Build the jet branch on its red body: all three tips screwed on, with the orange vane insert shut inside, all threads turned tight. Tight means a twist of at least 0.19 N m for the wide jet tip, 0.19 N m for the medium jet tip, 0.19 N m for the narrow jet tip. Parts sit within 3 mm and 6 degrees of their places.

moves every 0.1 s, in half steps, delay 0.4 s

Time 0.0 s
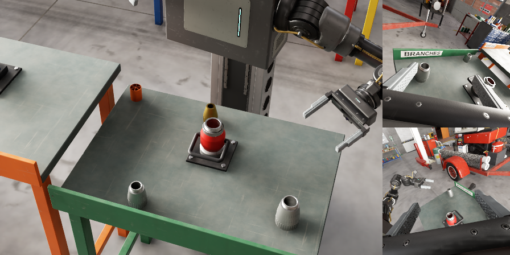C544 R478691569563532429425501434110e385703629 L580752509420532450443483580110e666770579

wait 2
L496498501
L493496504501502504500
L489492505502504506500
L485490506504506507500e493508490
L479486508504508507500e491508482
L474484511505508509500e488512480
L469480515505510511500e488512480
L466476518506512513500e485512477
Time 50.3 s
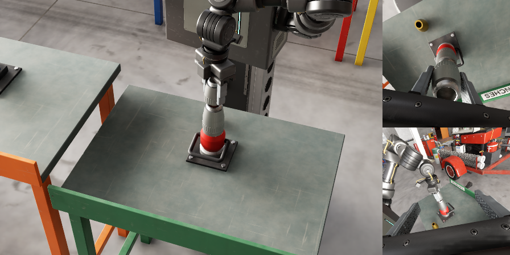C544 R453689579563532429425501434110e376714652 L515753542500600500557500418050e577671535

L500508500501550502500
L498504501500596500500e499494504
L498504501500626500500
L498504501500632500500
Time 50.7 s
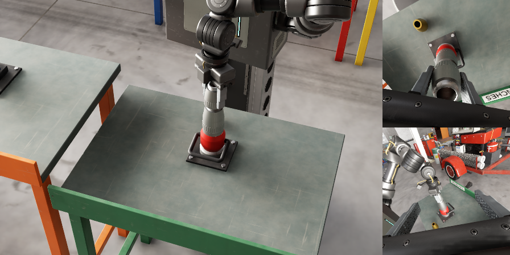C544 R453689579563532429425501434110e376714652 L516756542501600500557499418050e576673533

L498504501500632500500e500492506
L498504501500632500500
L498504501500632500500
L498504501500632500500e498490509
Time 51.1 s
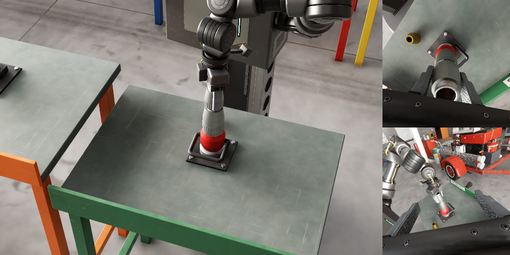C544 R453689579563532429425501434110e376714652 L516756542500600500497500400050e576672534

L498504501500632500500
L498504501500634500500
L498504501498634501500e498492509
L498504501498632501500
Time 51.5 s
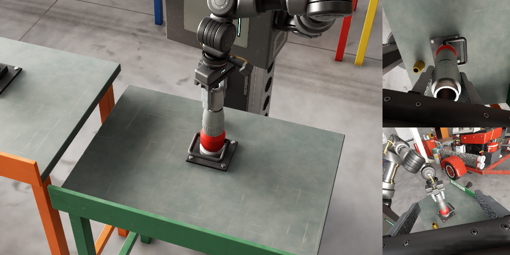C544 R453689579563532429425501434110e376714653 L516756542500600500420500439050e577670536

L498504501498632501500
L498504501500634500500e496490509
L498504501500634500500
L498504501500632500500
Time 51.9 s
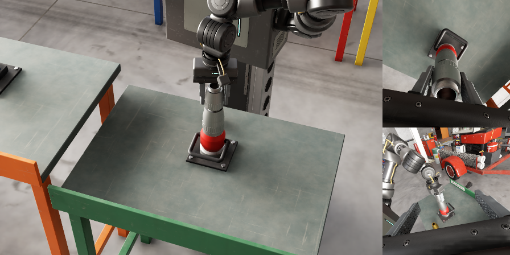C544 R453689579563532429425501434110e376714653 L516757542500600500403500524050e576668537

L498504501500632500500e496492509
L498504501500634500500
L498504501498632501500
L498504501498634501500e496490509
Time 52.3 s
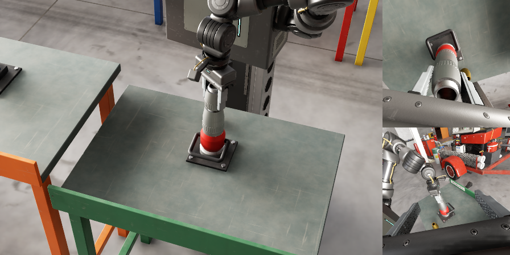C544 R453689579563532429425501434110e376714653 L516757542500600500459500591050e576667539

L498504501500634500500
L498504501500634500500
L498504501498632501500e497492511
L498504501500630500500
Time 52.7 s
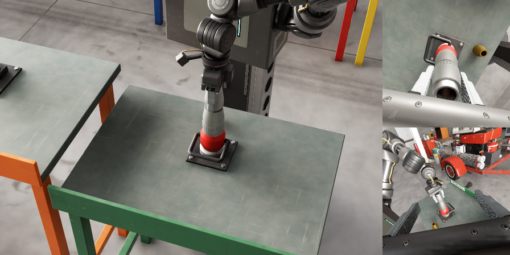C544 R453689579563532429425501434110e376714652 L516757542500600500545500589050e576665541

L498504501500618500500
L498504501500600500500e498492509
L498504501500562500500
L498504501500528500500
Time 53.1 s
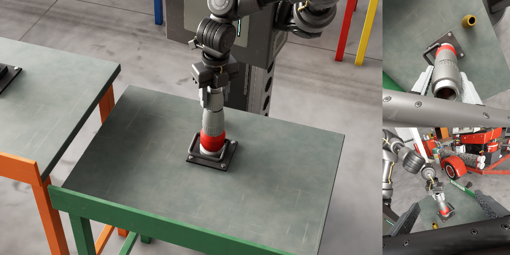C544 R453689579563532429425501434110e376714652 L516757542500600500598500520050e575663543

hold
hold
L498504501500500500510
L498504501500500500509
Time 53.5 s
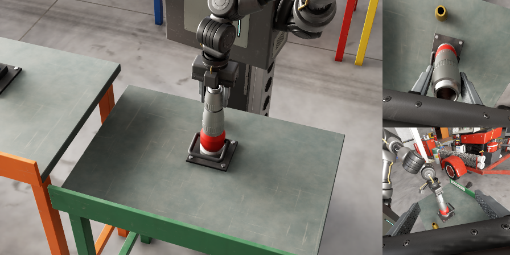C544 R453689579563532429425501434110e376714652 L516757542500600500593500464050e575662544

hold
hold
L502500501500492500500
L502500501500450500500
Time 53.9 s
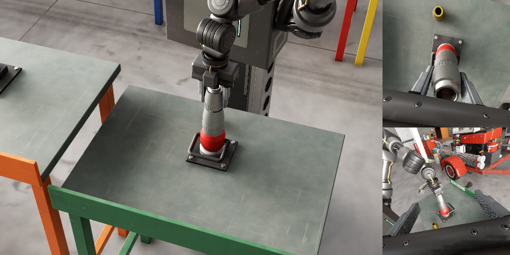C544 R453689579563532429425501434110e376714652 L515757542500600500593500463059e575662544

L500500500501404502500
L500500500501376502500e504508491
L500500500500370500500
L500500500500368500500
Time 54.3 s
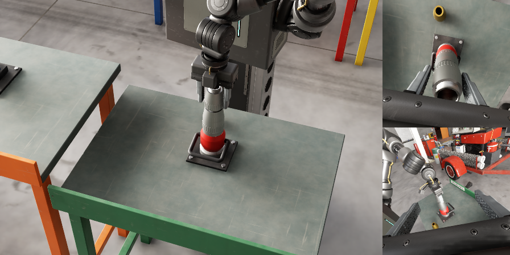C544 R453689579563532429425501434110e376714652 L515758542500600500594500467059e575662544

L500500500500368500500e501508489
L500500500500370500500
L500500500500370500500
L500500500500370500500e502510491
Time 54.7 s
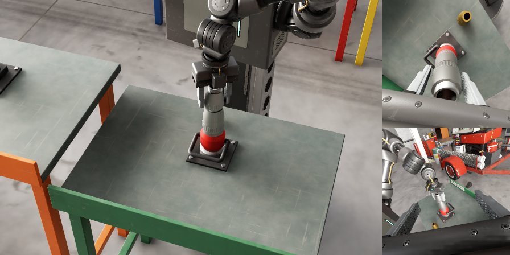C544 R453689579563532429425501434110e376714652 L515758542500600500588500547059e576664541

L500500500500368500500
L502500499500366500500e502508493
L500500500500368500500
L500500500500370500500
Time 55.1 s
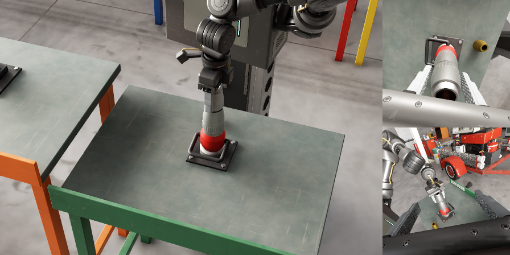C544 R453689579563532429425501434110e376714653 L515758542500600500519500598059e576666539

L500500500500370500500e502508493
L500500500500370500500
L500500500500368500500
L500500500500368500500e500508492
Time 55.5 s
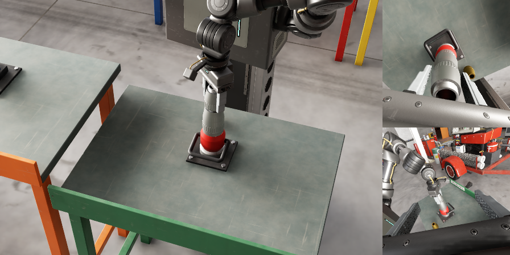C544 R453689579563532429425501434110e376714652 L515758542500600500434500575059e576668538

L500500500500370500500
L502500499500370500500
L501500502500370500500e500508492
L500500500500368500500
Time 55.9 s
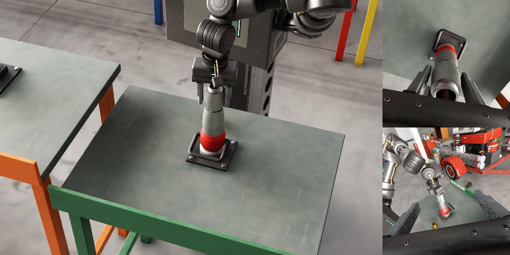C544 R453689579563532429425501434110e376714652 L515758542500600500400500495059e576670536

L500500500500368500500e500506494
L500500500501370502500
L500500500500372500500e503506495
L500500500502384499500
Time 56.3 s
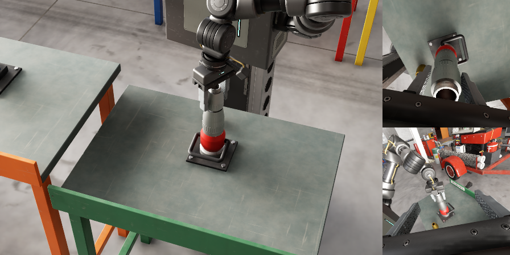C544 R453689579563532429425501434110e376714652 L515758542500600500441500419059e576672534

L500500500500402500460
L501500502500440500460
L502500501500476500460
hold
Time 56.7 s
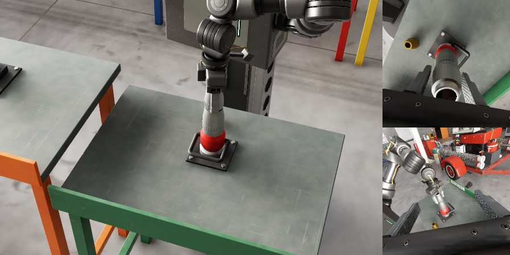C544 R453689579563532429425501434110e376714652 L515758542500600500525500403059e576673533

L499500502500500500490
L498500501500500500490
L498500501501508502490
L498500501500550500500e502492506
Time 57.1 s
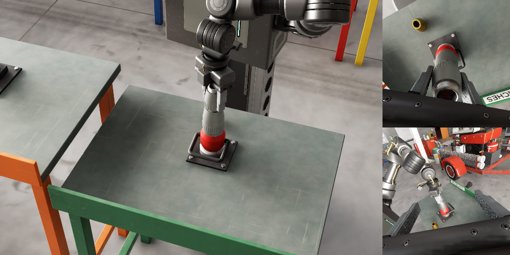C544 R453689579563532429425501434110e376714652 L516758542500600500558500418049e576674533

L500500500500598500500
L501500502500624500500
L500500500500630500500e502490506
L500500500500632500500
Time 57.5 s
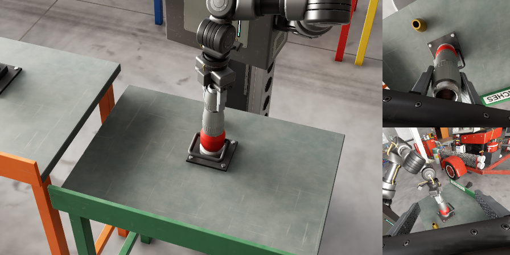C544 R453689579563532429425501434110e376714652 L515758542500600500548500412049e576674533

L500500500500630500500
L500500500500632500500e501490510
L500500500500630500500
L500500500500630500500
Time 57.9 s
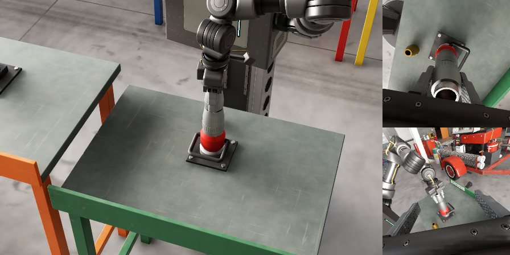C544 R453689579563532429425501434110e376714653 L515758542500600500464500407049e576672534

L500500500500632500500e498490509
L498500501500632500500
L498500501500632500500
L498500501500630500500e499490511
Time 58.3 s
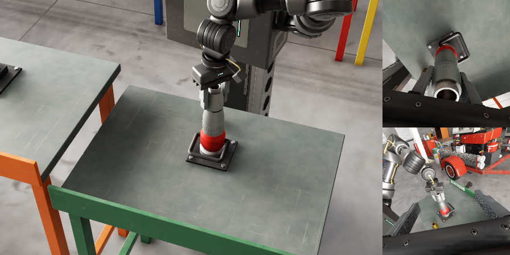C544 R453689579563532429425501434110e376714653 L516758542500600500405500469049e576670535

L498500501498630501500
L498500501498632501500
L498500501498632501500e498490509
L498500501498632501500
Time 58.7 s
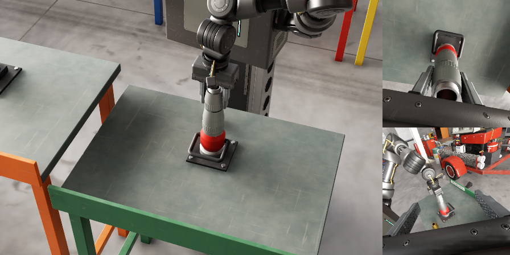C544 R453689579563532429425501434110e376714652 L516758542500600500417500556049e576668537

L498500501498632501500e499488511
L498500501498630501500
L498500501498632501500e499488513
L498500501500632500500
